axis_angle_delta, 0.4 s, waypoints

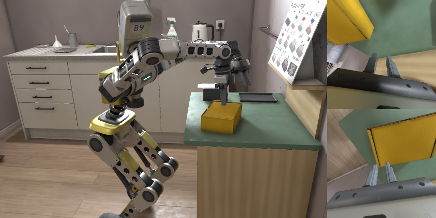R 519 -95 942, 10 0 -99, -2 100 0, 22. L 576 162 948, 48 -38 -79, 58 81 -4, 29. Base. Camera 722 -1191 1348, -38 85 -37, 92 39 -4

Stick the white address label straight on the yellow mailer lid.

right position: 0.2 -0.3 0.1; rotation: 0.03 0.32 -0.95 3.2
left position: -0.1 0.2 0.1; rotation: 0.48 -0.69 -0.54 1.2
base: 0.0 0.0 0.0
